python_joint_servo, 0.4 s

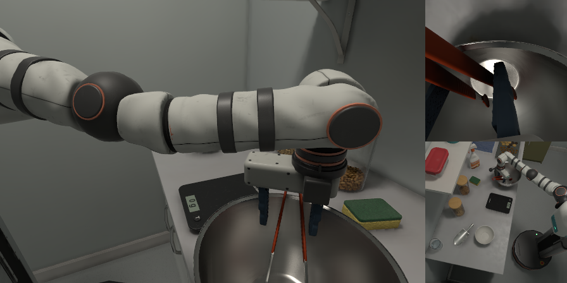R joints 58 54 27 -153 93 -79, 440 -546 108, 5 -2 -100, 54 -84 4, 66. Torso joints 857. Camera 159 -681 390, 52 74 -42, 81 -59 -3
arm.servo_j([1.011, 0.940, 0.464, -2.675, 1.623, -1.386])
arm.gripper.move(0.066)
torso.move(0.857)

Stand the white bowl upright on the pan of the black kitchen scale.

arm.servo_j([1.008, 0.998, 0.584, -2.643, 1.750, -1.374])
